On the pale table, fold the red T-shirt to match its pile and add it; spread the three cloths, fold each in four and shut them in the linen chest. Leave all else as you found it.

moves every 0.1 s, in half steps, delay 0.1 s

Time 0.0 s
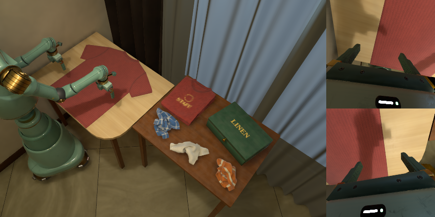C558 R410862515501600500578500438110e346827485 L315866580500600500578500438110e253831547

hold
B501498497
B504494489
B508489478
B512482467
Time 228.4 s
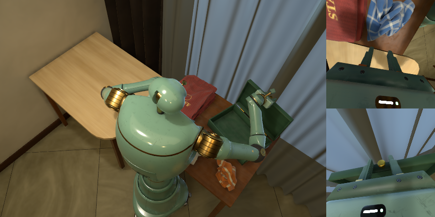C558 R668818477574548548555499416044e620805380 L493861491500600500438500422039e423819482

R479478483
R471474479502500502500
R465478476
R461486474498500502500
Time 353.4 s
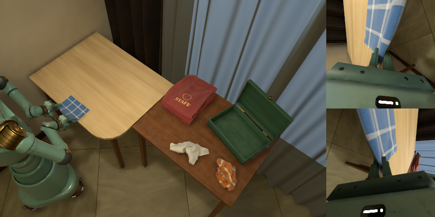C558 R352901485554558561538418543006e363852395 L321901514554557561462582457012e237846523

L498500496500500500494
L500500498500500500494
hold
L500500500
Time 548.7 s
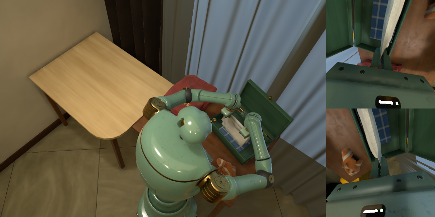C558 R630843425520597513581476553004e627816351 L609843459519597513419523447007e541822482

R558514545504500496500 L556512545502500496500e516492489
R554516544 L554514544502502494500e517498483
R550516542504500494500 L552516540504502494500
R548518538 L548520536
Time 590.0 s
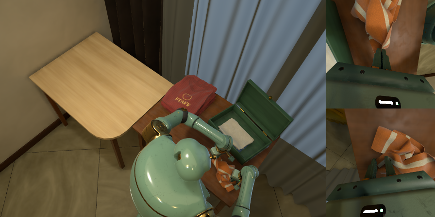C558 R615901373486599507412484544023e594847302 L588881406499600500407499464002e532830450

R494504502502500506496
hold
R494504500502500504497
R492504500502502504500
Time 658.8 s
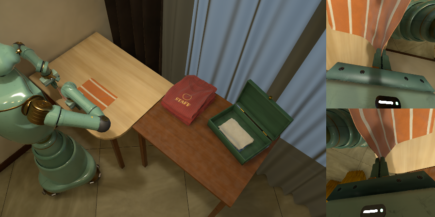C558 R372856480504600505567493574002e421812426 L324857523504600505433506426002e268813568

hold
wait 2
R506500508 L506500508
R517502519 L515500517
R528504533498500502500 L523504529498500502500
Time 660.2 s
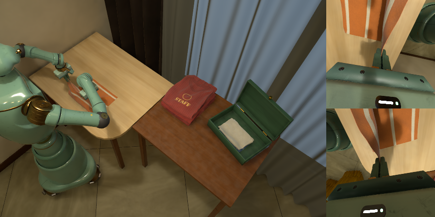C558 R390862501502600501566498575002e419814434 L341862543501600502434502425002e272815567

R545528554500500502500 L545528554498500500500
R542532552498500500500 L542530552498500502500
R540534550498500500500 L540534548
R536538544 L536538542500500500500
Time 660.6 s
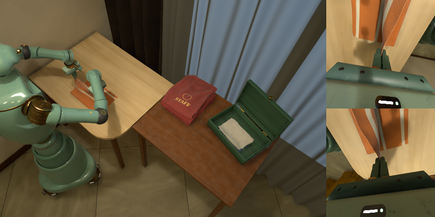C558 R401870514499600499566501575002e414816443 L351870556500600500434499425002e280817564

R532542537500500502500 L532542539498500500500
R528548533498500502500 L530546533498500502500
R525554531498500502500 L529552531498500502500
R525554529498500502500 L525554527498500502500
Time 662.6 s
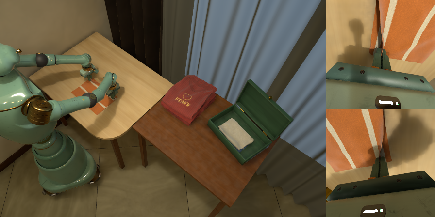C558 R415899530496600496566506575010e396818468 L366898572496600495434494425005e305818549

R506496506506500494506 L504496506508500494511
R509498512508502492500 L508496510510500492500
R513498517512502489500 L513498515512500489500
R523498527515500487500 L523498525515500487500
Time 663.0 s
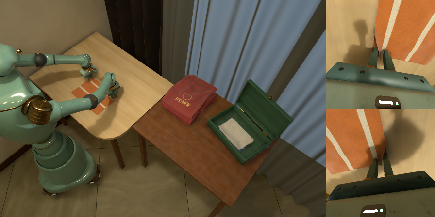C558 R416898532501600501567499574016e397818467 L367898574501600501434501425016e303819550

R532498533519498485507 L529498531517500485507
R523492525515500487500 L523492525515500487500
R511482512512500489512 L511484514512500489512
R502462502508500494500 L502464502508500494500
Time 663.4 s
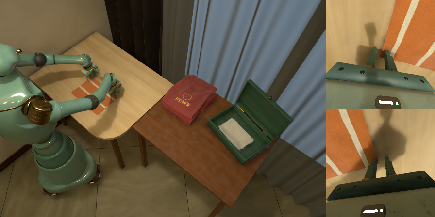C558 R422897538511599513565483574035e399819464 L373896580511599513434517426035e301819551

R498444498506500496505 L498448498504500496505
R498444496 L498448496502500496500
R498458496502500498500 L496460496502500498500
R498476498 L496478498
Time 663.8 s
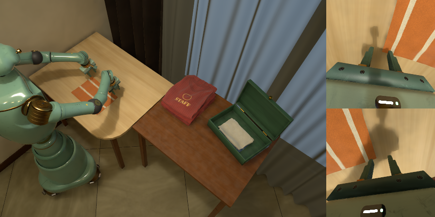C558 R421886537514598516565479573040e405818458 L372886579514598516435521427040e295819556

hold
hold
hold
R488500493498500502507 L495500486498500502507
R475502485494500504524 L491500472494500504524
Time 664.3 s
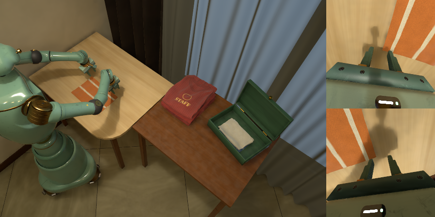C558 R421885537514598516565479573040e405818458 L372885579513598516435521427040e295819556

R461504474490500508500 L486504459490500508500
R450508468488500511516 L482508449488500511517
R450512466486500511500 L479510445488500511500
R452514468486500511516 L480512449488500511515
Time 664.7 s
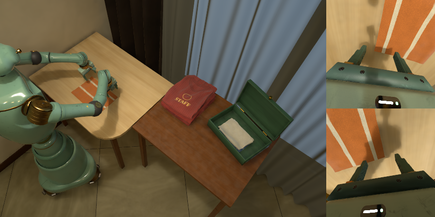C558 R413886532509599510566487574080e405820456 L369887571508599510434513426081e294820555

R453516470487500513500 L480514453486500511500
R457518472488500511507 L482516457488498509507
R461522476494500506500 L482522457
R463526476498500502507 L482526459498500502507
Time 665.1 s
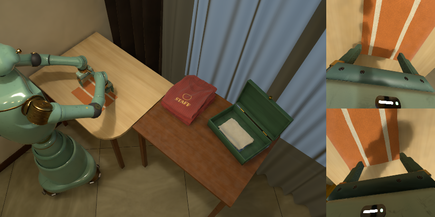C558 R402890526501600500566499575103e403824453 L365890560501600501434501425103e292824553

R471528479 L484528467
R477530485 L489530474
R488528495 L493528488
R494524498 L496524496
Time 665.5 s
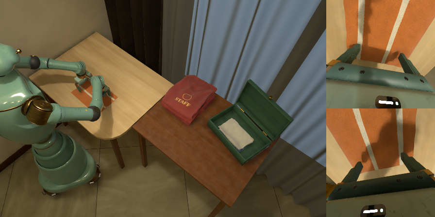C558 R397897522500600500567500575110e401827451 L362897553500600500434500425110e291827550

R498516498 L498516500
R500508498 L500508500
hold
R500500500 L500500500
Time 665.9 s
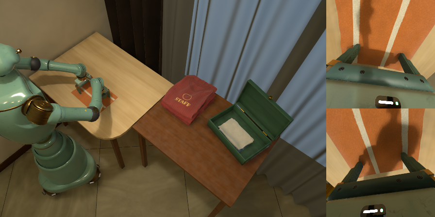C558 R397900522500600500567500575110e400827452 L361900553500600500434500425110e291828549

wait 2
R500500500
L500502500
R500502500
R500504500 L500504498
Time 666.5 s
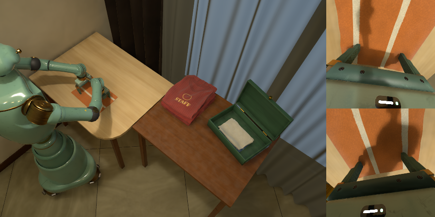C558 R397900522500600500567500575110e400827452 L362900553500600500434500425110e291828549

L500504498
R498502498 L498504500
R498504498 L498504500
hold
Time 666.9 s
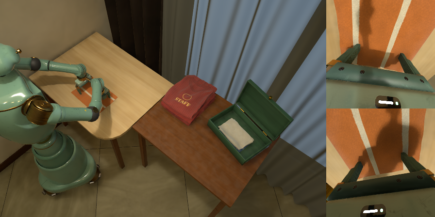C558 R397901522500600500567500575110e399828452 L362901553500600500434500425110e291828549

R500502500
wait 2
R500502500500498500500 L498504498
R502502502500494500500 L494504496498496500500
R506502506498488502500 L490504494498490500500
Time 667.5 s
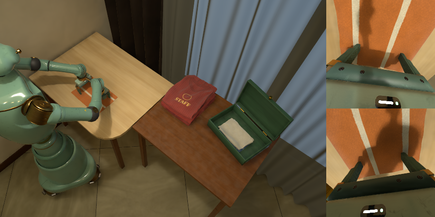C558 R397901522500600500565500576110e399828452 L361901553500600500435500424110e291828549

R509502512498482502500 L485504489500482502500
R509504516500478500500 L483504485500476502500
R511504518500472500500 L483504479500472502500
R509502520500470500500 L483504477498470502500
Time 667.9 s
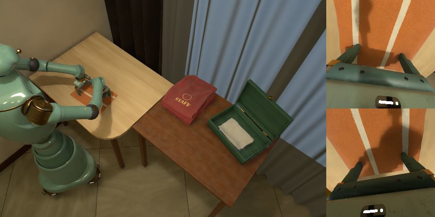C558 R399901525500600500552500585110e398826456 L358901550500600500448500415110e288830549

R507502522500468500500 L483504475498470500500
R507502522500468500500 L483504473500468500500
R503504520500468502500 L483504471500468502500
R503502520500468500500 L485504469498468502500
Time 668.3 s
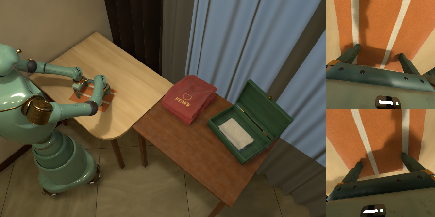C558 R400901529500600500534500594110e397824460 L356901545500600500466501406110e285831548

R499502520500468500500 L487504469498470502500
R497502520500468500500 L486504467498468500500
R495502520500470500500 L488504467500468500500
R495502520500468500500 L488504467500468502500
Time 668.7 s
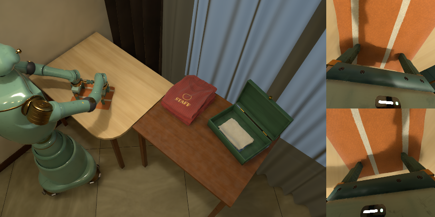C558 R400901534500600500508500600110e393822466 L353901538500600501492501400110e281835545

R493502518500468500500 L490504464498468502500
R489502517500468500500 L490504464498470500500
R487502517500470500500 L492504464498470500500
R485504517500468500500 L492504462498468502500
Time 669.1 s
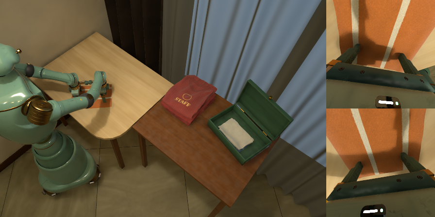C558 R398901538499600500488500599110e391820470 L351901532500600500512500401110e280837543

R483502515500468500500 L494504462498468502500
R481502513500468500500 L494504462500468500500
R479502513500468500500 L494504462500468500500
R476502511500470500500 L494502462498470500500
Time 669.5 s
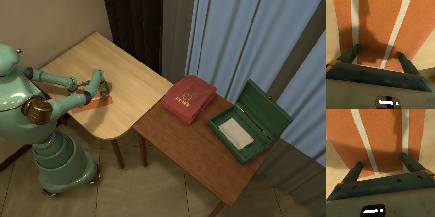C558 R394901541499600499462500593110e386818475 L350901524500600500538500407110e279840537

R476502511500470500500 L496502462498470500500
R474502509502468500500 L498504462500468502500
R470502507502468500500 L500504462500468502500
R470502505500468500500 L500502462498470500500
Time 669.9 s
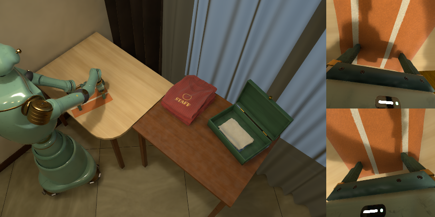C558 R389901543500600500445500583110e383818477 L350901517500600500556500417110e279842533

R466502506500468500500 L500502462498470500500
R466502504500470502500 L500504464500470500500
R472502501500476502500 L501504472500476500500
R482502499500484500500 L499502480498484500500
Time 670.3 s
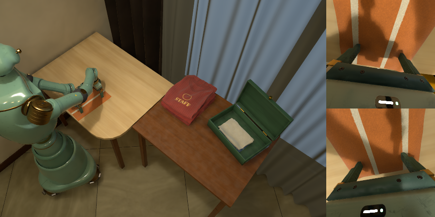C558 R383901544500600499427500569110e381819478 L350901510500600500572500431110e280845527

R490502500
L500502494500498500500
hold
hold
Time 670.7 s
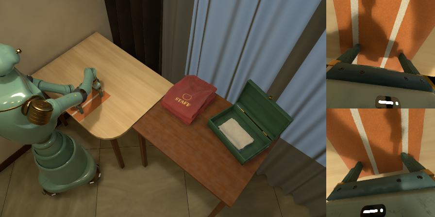C558 R381901544500600499424501565110e380819478 L350901509500600500576500435110e280845524

R498496498 L498496496
R498488498 L498488496
R502476498502500500500 L498476498
R502468498502500502497 L500468498498500500497
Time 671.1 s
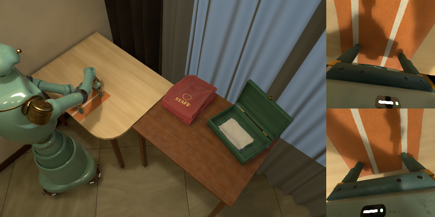C558 R381899544500600500424500565110e381819477 L350899508500600500576500435110e280845524

R502466498502508502500 L500464502500506500500
R506466498500516500495 L496464506500516500494
R516464491500526500500 L491464516500526500500
R523464487500532500494 L487466527500532502495
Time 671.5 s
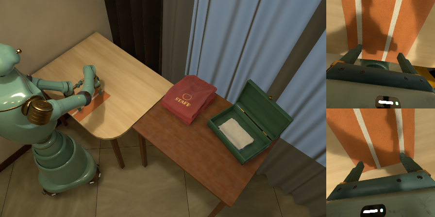C558 R382892544500600501430499571102e387820474 L350892509500600499570499429101e279845525

R529468483498534500500 L488468535500536502500
R529472481498536502496 L488472537500536500496
R525478481500536500500 L490478537500534500500
R523484481500536500497 L492484536500534500497
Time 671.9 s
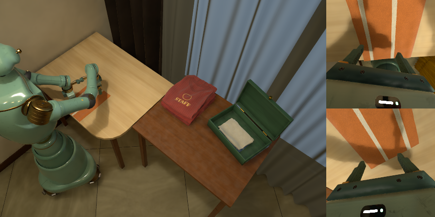C558 R389885539500600501454499589092e395820467 L347885517500600500546500411092e277842534

R521488481498534500500 L496488536500534500500
R519488481498534502497 L498490538500534500497
R517490481498534502500 L500490540500534500500
R517492481500534500497 L502490542500534500496
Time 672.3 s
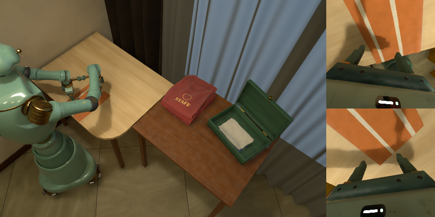C558 R393882536499600501475499597086e398820464 L346883525500600500525500403086e276840539

R515492481500534500500 L504492542500534500500
R513492483498536500496 L508494542500536500497
R509494486498534500500 L512494539500536500500
R505494488500534500500 L516494537500534500497
